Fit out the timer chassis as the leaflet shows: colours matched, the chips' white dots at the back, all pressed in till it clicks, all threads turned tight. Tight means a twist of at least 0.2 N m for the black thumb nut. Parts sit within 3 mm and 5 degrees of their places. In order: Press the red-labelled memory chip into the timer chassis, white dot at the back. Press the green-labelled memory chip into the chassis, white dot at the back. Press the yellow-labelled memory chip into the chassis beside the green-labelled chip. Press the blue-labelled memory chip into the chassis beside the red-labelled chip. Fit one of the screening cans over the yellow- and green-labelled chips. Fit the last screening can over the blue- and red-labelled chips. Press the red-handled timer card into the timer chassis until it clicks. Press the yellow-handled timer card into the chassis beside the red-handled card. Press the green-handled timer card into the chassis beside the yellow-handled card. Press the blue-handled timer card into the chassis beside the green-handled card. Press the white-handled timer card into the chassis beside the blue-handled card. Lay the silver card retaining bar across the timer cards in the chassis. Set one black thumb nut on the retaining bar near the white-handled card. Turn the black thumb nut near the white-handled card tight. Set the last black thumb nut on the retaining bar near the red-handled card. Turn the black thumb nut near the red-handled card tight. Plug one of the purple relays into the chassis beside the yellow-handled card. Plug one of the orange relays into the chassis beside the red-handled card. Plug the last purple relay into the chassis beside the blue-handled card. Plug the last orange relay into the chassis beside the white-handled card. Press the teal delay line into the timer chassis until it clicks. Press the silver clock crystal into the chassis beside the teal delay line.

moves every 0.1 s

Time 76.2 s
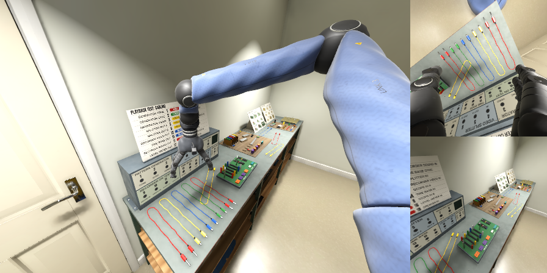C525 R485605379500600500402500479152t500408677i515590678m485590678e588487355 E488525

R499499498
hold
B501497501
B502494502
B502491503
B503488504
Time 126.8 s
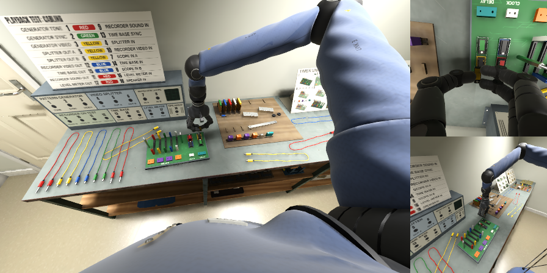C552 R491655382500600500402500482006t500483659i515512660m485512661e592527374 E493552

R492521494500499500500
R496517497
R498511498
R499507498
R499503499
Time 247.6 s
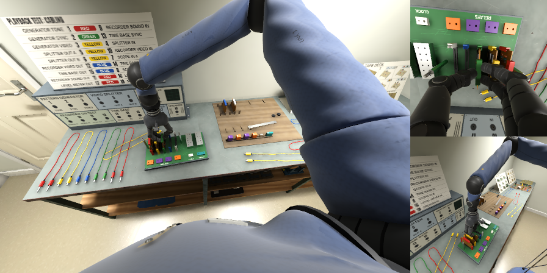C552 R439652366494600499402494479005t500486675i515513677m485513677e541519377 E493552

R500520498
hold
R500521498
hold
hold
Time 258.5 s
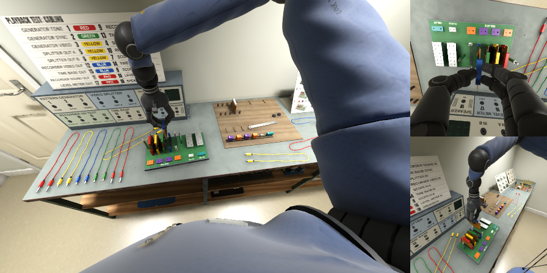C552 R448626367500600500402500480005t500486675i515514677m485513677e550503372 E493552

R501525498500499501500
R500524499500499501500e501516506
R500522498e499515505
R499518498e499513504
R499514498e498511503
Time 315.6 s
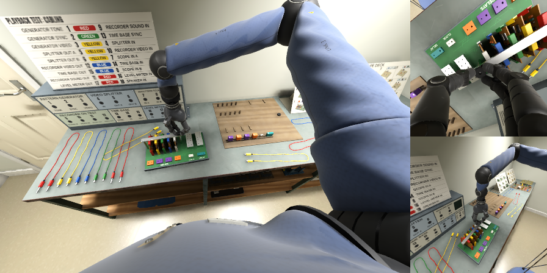C552 R465645369500600500413500549013t500482676i515517678m485517678e568529378 E493552

R499500497500548500500e500512501
R499499497500544500500
R499498497500526500500e500500500
R499497498e499490499
R499496498e498486498
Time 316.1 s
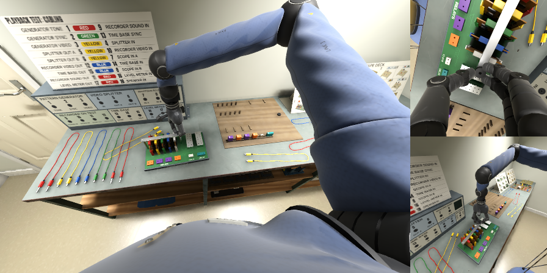C552 R464645369500600500447500585013t500482676i515518678m485517678e568530378 E493552

Re498488498
hold
R499496498500500500500
hold
hold
R499498498500492500500t500508497i500493497m500491496e496485497
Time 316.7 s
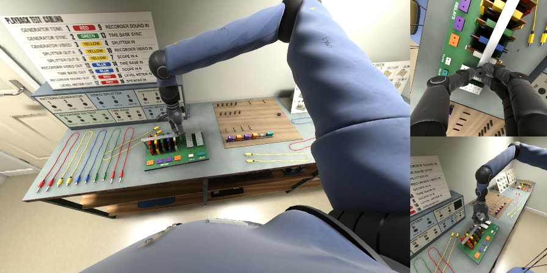C552 R464645368500600500447500585013t500482676i515518678m485517679e567526378 E493552

R500498498500482500500t500502499i500498499m500498499e494476495
R500498499500468500500t500499500i500501500m500501500e495477495
R500498500500457500500t500498500i500502500m500502500
R500498500500451500500t500496500i500503500m500503500e496486496
R499499500500450500500t500495500i500504500m500505500
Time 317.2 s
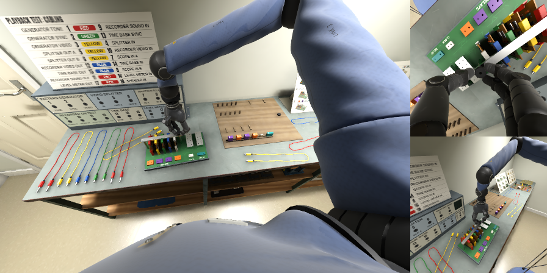C552 R465644369500600500409500542019t500479677i515521679m485520679e564516375 E493552

R499499500500451500500t500497500i500503499e495486496
R499498500500453500500i500501499m500503499
R499498500500454499500m500500499e498498500
R498499500500452499500t500499500
R498499501500450500500e496493498
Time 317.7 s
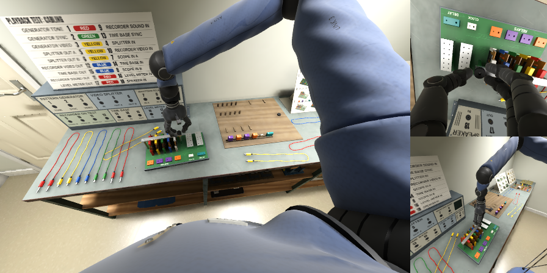C552 R465645370500600500409500458025t500476677i515523678m485524678e562511374 E493552

R499499500500449500500
R499498500500448500500e494486495
R498499499500448500500
R498498500500449500500e493486495
R498499499500449500500
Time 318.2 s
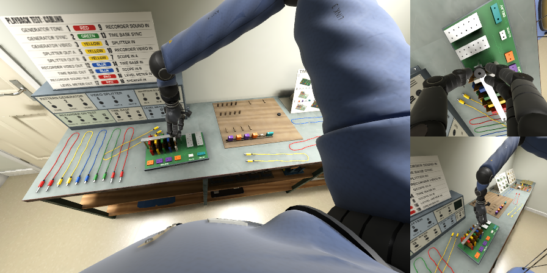C552 R464644370500600500480500402026t500475677i515523678m485523678e558503372 E493552

R498499499500448500500e490484494
R498499499500449500500
R498498498500448500500
R498498498500448500500e490486493
R499499498500448500500
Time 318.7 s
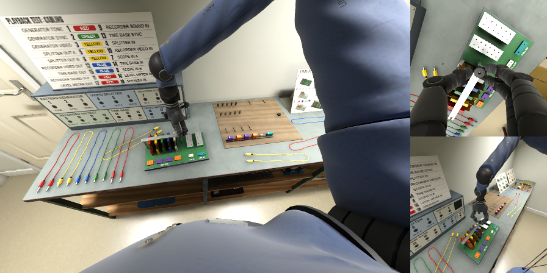C552 R464645370500600500560500420026t500475677i515523678m485523678e553495368 E493552

R498498498500449500500e488484492
R499499498500449500500
R499498498500448500500
R500499497500448500500e488486491
R500499498500449500500
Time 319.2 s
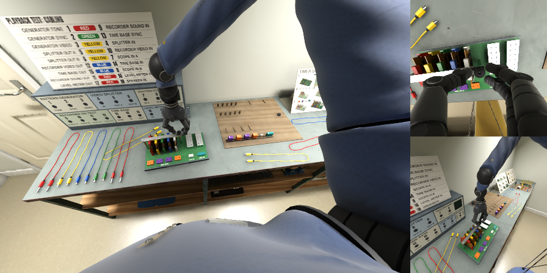C552 R464645369500600500600500510026t500475677i515523678m485523678e547486364 E493552

R499498498500449500500
R499498498500449500500e486486490
R500499498500449500500
R500499498500449500500
R500499499500450500500t500503500i500497500m500497500
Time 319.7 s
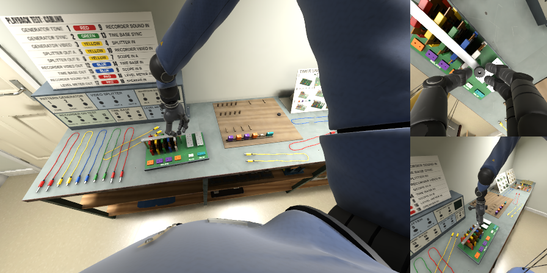C552 R464644369500600500553500585026t500475677i515523678m485523678e540478358 E493552

R500500499500456500500t500505500i500496500m500495500e496499499
R501500499500466500500t500505500i500496500e503505504
R500499499500481500500t500505500i500496500m500495500
R500499499500493500500t500501500i500496500m500495500
Rt500500499i500495500m500495500
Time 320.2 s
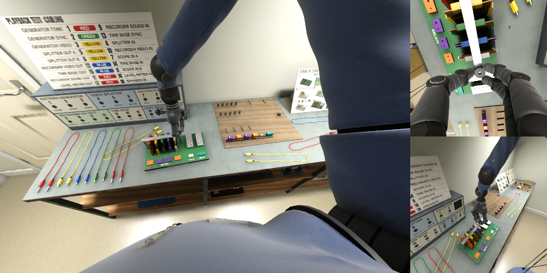C552 R464645369500600500504500600016t500480677i515519678m485518678e539477358 E493552

Rt500506498i500498499m500498499
R499499499500502499500t500511496i500495497m500495497
R499499499500519500500t500516494i500491496m500491496
R498499499500539500500
R498499500500551500500
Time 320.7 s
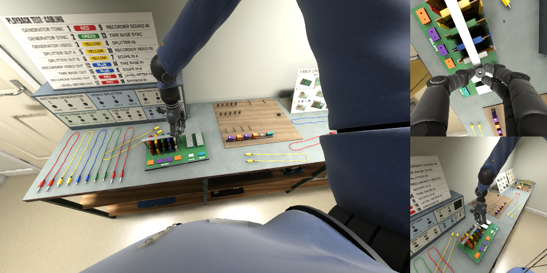C552 R464645369500600500531500595013t500482676i515518677m485517678e542480360 E493552

R498499500500553500500t500513495e513518512
R499499500501553500500
R499499500501553499500
R499499500500553499500e512519511
R499499500500553500500
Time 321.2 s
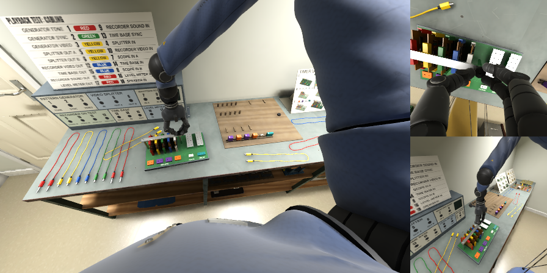C552 R463645369500600500596500529013t500481676i515518677m485517678e549489365 E493552

R500499500501552500500e512518509
R500499500501552500500
R500499500500551500500e510517508
R501499500500551500500
R501499500500551499500
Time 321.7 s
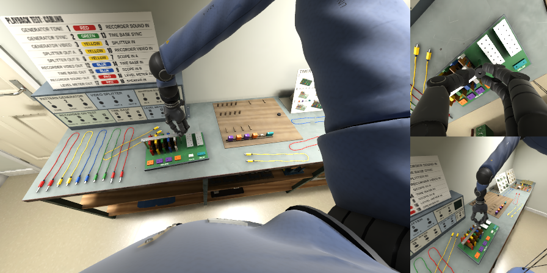C552 R463645370499600500581500441013t500481676i515517677m485517678e555497369 E493552

R501500499500551499500e509519508
R501499499500550499500
R501499498501550500500e508516506
R501499498501551500500
R501499498500550500500e507516505
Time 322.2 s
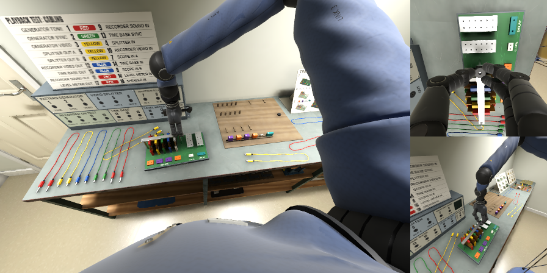C552 R464645370499600500502500400013t500481676i515517677m485517678e560506373 E493552

R501499498500550499500
R501499497500551499500
R500499497500551500500e506517505
R500499497500551500500
R500499497500550500500
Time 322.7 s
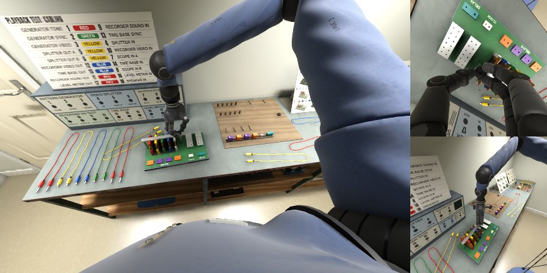C552 R464645370500600500428500431013t500482676i515517677m485517678e563513375 E493552

R500500497500551500500e506517504
R500499497500551500500
R499499497500551500500m500490496
R499499497500551500500e503514503
R498499497500550499500
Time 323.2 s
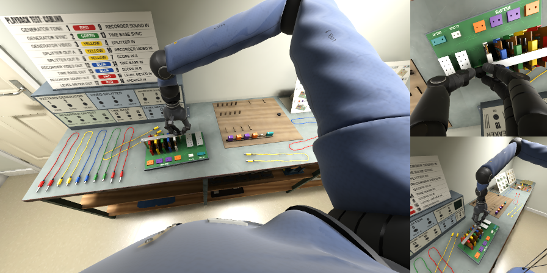C552 R465645369500600500403500524013t500482676i515518677m485517678e566521377 E493552

R498499497500551499500
R498499497500550500500e504515503
R499499498501540500500
R499499498501520500500
hold
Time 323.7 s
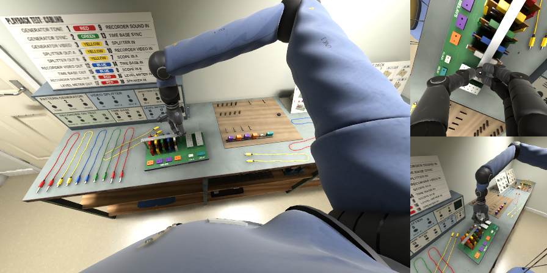C552 R464645369500600500443500582013t500482676i515518677m485517678e566526378 E493552

R499499499500500500500t500510496i500493498m500491497
hold
R499499499500496500500t500505498i500496499m500495499e500495499
R499498499500489500500t500501500i500499500m500499500e496481496
R499498499500476500500t500499500i500501500m500501500e494476495
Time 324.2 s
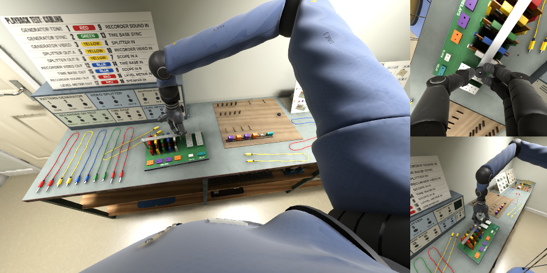C552 R464645369500600500438500578015t500481677i515519678m485518678e566522377 E493552

R500498499500462500500t500498500i500502500m500503500
R500498500500452500500t500497499i500504499m500504499e498487497
R500499500500449500500e496486496
R499498500500449500500t500498500m500502500
R499499500500452500500t500498500i500500501e495487496
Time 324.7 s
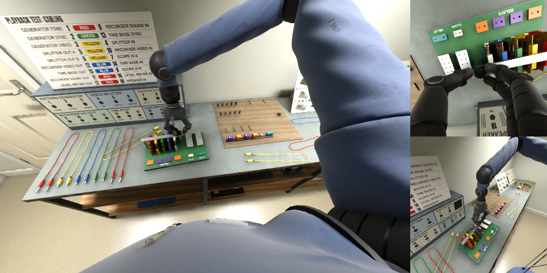C552 R465644369500600500400500500022t500477676i515523677m485522677e563513375 E493552

R499498500500454500500i500500501e498496499
R499499500500453499500m500501500
R499499500500451500500
R498499500500449500500
R499498500500449500500e494486495
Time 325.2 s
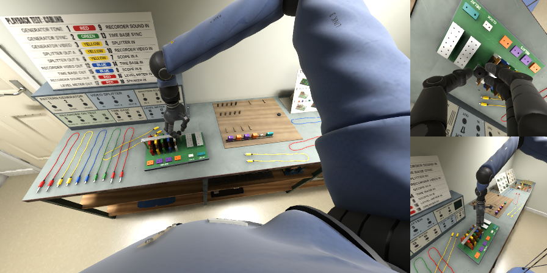C552 R464645370500600500436500423024t500476676i515523678m485523678e561509374 E493552

R498499500500449500500
R498499499500449500500
R498499499500449500500e491486495
R498498499500449500500
R498498499500449500500
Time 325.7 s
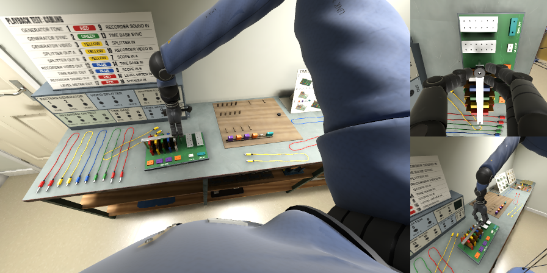C552 R464645370500600500523500403024t500476676i515523678m485523678e557501371 E493552

R498499498500449500500e490486494
R499499499500449500500
R498498498500450500500
R499499498500449500500e489485492
R499499498500449500500
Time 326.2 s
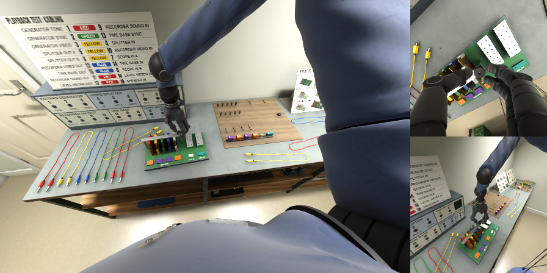C552 R464645370500600500591500459024t500476676i515523678m485523678e551492367 E493552

R499498498500449500500
R499498498500449500500e489486492
R499499498500449500500
R500499498500449500500e486485491
R500499498500449500500
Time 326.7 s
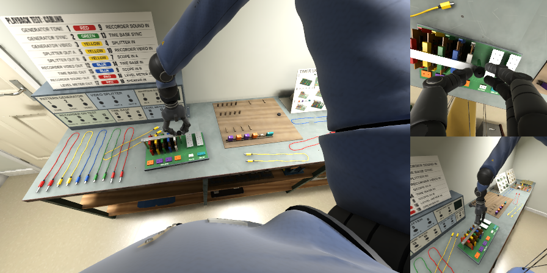C552 R464645369500600500588500548024t500476676i515523678m485523678e545484362 E493552

R500498498500449500500
R500499498500449500500e487487490
R500499498500449500500i500499500
R500499498500454500500t500504500i500495500m500496500e494496496
R500500499500463500500e505506504
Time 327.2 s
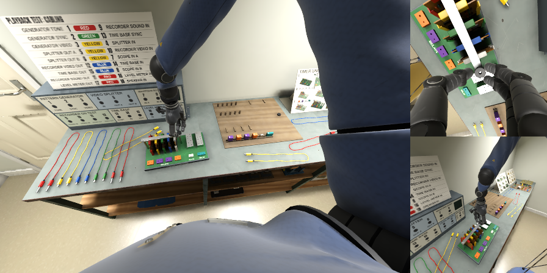C552 R464645369500600500519500598020t500478676i515520678m485521678e539477357 E493552

R500500500500477500500i500495500m500496501
R500499499500490500500t500504501i500495500m500496501
Rt500499500i500500499m500495500
Ri500501500m500494500
Rt500504499i500496499m500497499
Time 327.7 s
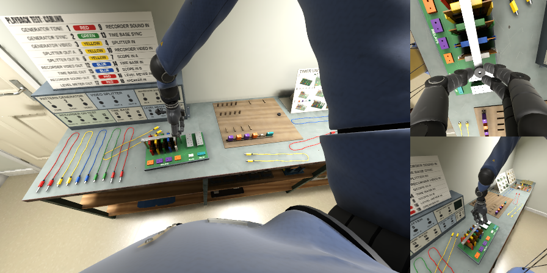C552 R464645369500600500505500600017t500478676i515519678m485517679e540477358 E493552

R499500499500514500500t500509498i500492498m500494497
R498500499500534500500t500512496i500490497m500491496
R498500499500548500500t500510496
R498500500500552500500t500511496i500490497
R498499500500553500500t500513495i500489496m500490496e512518512
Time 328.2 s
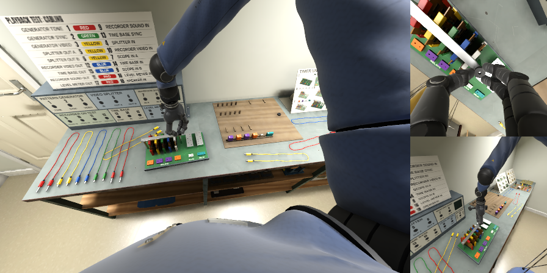C552 R464645369500600500568500573013t500481676i515517678m485516678e545484362 E493552

R498499500500553500500t500514495i500489496
R499500500500553500500
R499499500500553500500e511520510
R499500500500553499500m500490496
R500500500501552499500
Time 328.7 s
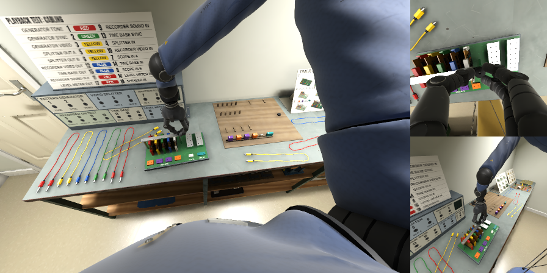C552 R463645369500600499600500497013t500481676i515517678m485516678e551493367 E493552

R500500500501552499500e510519509
R500500500500551500500
R500499500500551500500e510517507
R501499500500551500500
R501500499500550499500e506515506
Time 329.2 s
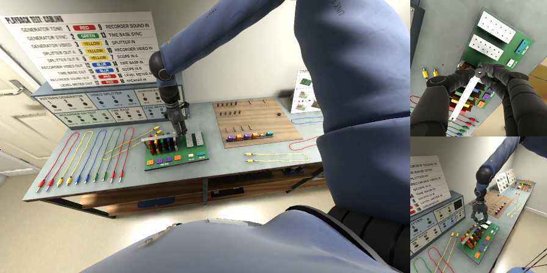C552 R464645370499600500550500413013t500481677i515516678m485516678e557501371 E493552

R501500499500551499500
R501499499501550499500
R501500499501551500500e509518506
R501500498500551500500
R501499498500551500500e507516505
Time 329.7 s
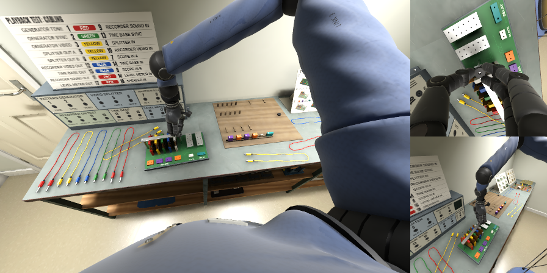C552 R464645370500600500461500408013t500481677i515516678m485516678e561509374 E493552

R501500498500550500500
R501500497500550499500
R500500497500550500500e505516504
R500500497500550500500
R500500497500551500500
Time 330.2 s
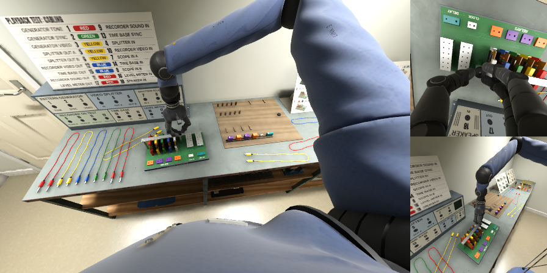C552 R465645370500600500404500474013t500481676i515517678m485517678e565517376 E493552

R500500497500551499500e504516504
R499499497500550499500
R499500497500550500500e503512502
R499500497501551500500
R499499497501551500500
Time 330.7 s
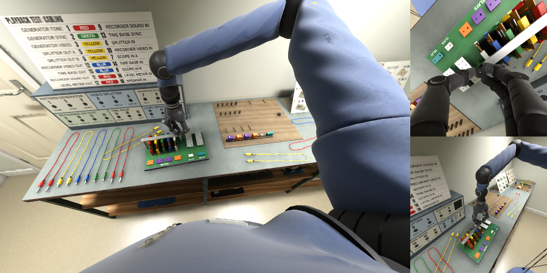C552 R465645369500600500420500560013t500482676i515517678m485517678e566523377 E493552

R498500497500545500500t500513494i500487495m500490497
R498500498500526500500
R499499498500509500500
hold
hold
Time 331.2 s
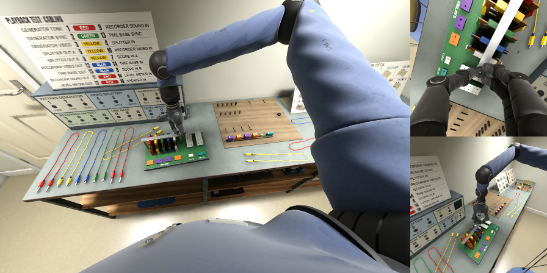C552 R464645369500600500444500583013t500482676i515517678m485517678e567528378 E493552

R499499499500492499500t500509497i500492497m500493498e495485498
R499498499500482499500t500502499i500498499m500498499e492472495
R499498499500468500500t500499500i500501500m500501500e492472494
R500498499500456500500t500498500i500502500m500503500
R500498500500450500500t500497500i500503500m500503500
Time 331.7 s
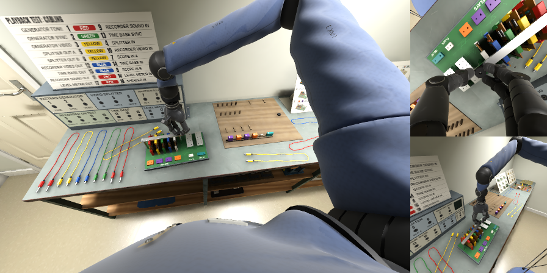C552 R465645369500600500411500545018t500480676i515520679m485519679e564517376 E493552

R499499500500448500500t500496500i500503500m500504500e497489497
R499499500499450500500t500498500
R499498500500452500500e495486496
R498498500500454500500m500502500e499495499
R499499500500452500500t500499500
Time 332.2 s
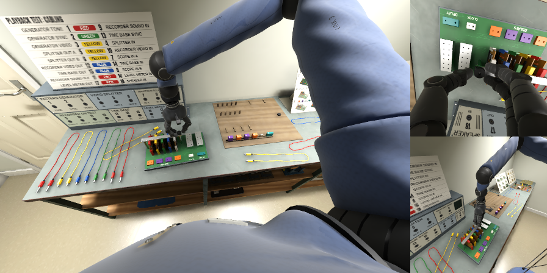C552 R465645369500600500408500460023t500477676i515523679m485523679e562511375 E493552

R499499500500451500500
R499498500500449500500m500500499e494488496
R498499500500449500500
R498499500500449500500e492486495
R498499499500448500500
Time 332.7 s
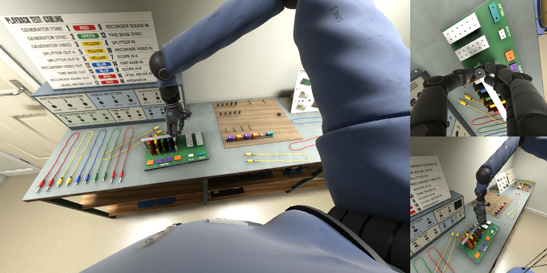C552 R464645370500600500467500406024t500476676i515523679m485523678e559505373 E493552

R498498499500449500500
R498499499500450500500e491486495
R499498499500449500500
R498498498500449500500e489484493
R498499498500449500500
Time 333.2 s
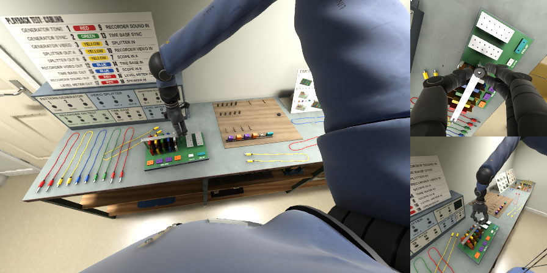C552 R464645370500600500563500422024t500476676i515523679m485523678e554497369 E493552

R498499498500449500500
R498499498500448500500e489486493
R499499498500448500500
R499498498500449500500e489485492
R500498498500450500500
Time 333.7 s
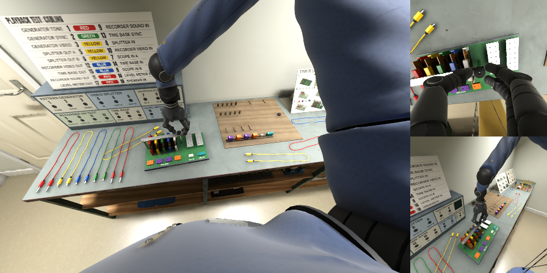C552 R463645369500600500600500504024t500476676i515523679m485523678e548489365 E493552

R499499497500449500500e488485491
R500499498500449500500
R500498498500448500500
R500498498500448500500e487486490
R500499498500449500500
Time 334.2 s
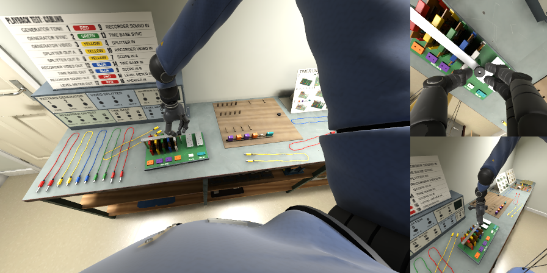C552 R464645369500600500557500582024t500476676i515523679m485523678e542480360 E493552

R500499499500451500500t500504500i500494499m500496500
R500500499499459500500e500502502
R500500499500469500500t500504500i500494499m500496500e505507506
R500500499500483500500t500504500i500500499m500496500
Rt500499500i500501500m500496500
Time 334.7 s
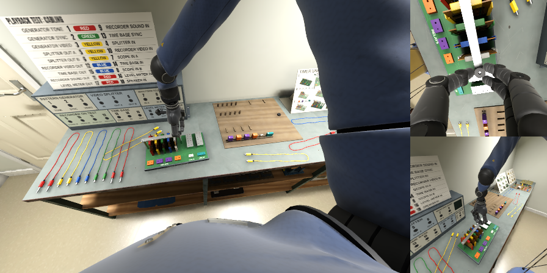C552 R464645369500600500505500600017t500480677i515519678m485518678e540479359 E493552

Rm500496500
Rt500504499i500497500m500499500
R499499499500505500500t500509497i500494498m500496498
R499499499500524500500t500507498i500495499
R499499499500542500500t500508497i500495498m500494497
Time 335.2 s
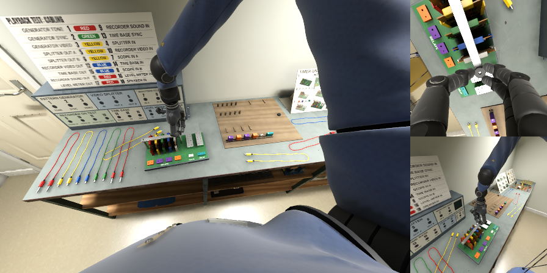C552 R464645369500600500526500596015t500481676i515518678m485518678e542480360 E493552

R499500500500551500500t500509497i500494498m500493498e513517511
R498499500500553500500t500511496i500492497m500492497
R498499500501553499500t500512495i500492497m500492497
R499499500501553499500t500513495i500492497m500492497
R499499500500553500500e512518510
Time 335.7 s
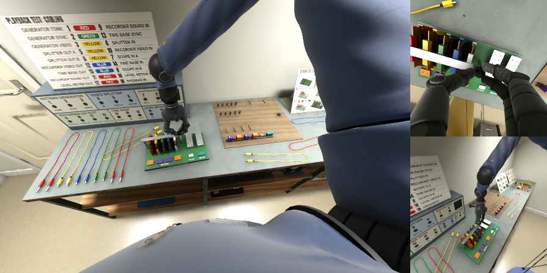C552 R463645369500600500590500543013t500481676i515517677m485517677e548489365 E493552

R500500500500552500500i500492497m500491497
R500499500500551500500
R500499500501550500500
R500500499501550499500e508517508
R500499499500551499500
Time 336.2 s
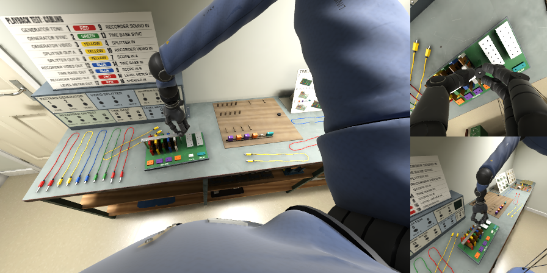C552 R463645370500600500584500446013t500481676i515517677m485517677e554497369 E493552

R500500499500551500500e509517507
R501500499500550500500
R501499499500550499500
R501499499500551499500e507516506
R501500498500551500500
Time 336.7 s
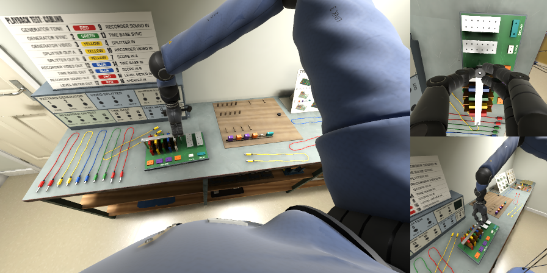C552 R464645370500600500509500400013t500481676i515516677m485517678e559505372 E493552

R501500498500551500500
R501500498500550500500e507517505
R500500498500550499500
R500499497500551499500
R500499497500551500500e506515504
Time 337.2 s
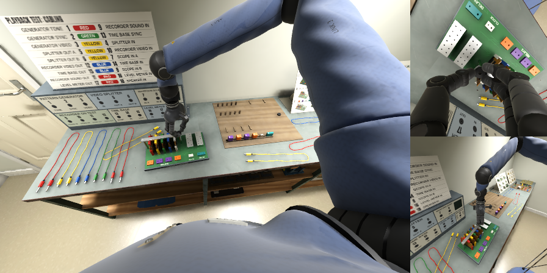C552 R464645370500600500433500426013t500481676i515516677m485517678e563514375 E493552

R500500497500550500500
R500500497500551500500
R500500497500551499500e504517504
R499499497500551499500
R499500497501550500500e503514503
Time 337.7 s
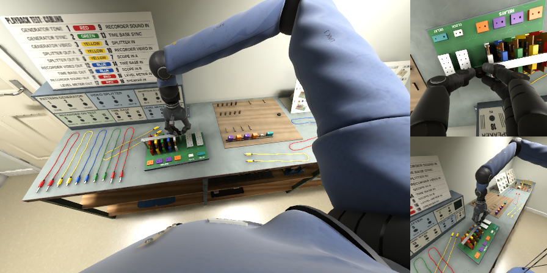C552 R465645369500600500401500517013t500482676i515517677m485518678e565521377 E493552

R499500497501551500500
R499499497500551500500
R498500498500551500500e502513502
R498500498500538500500
R499499498500518500500
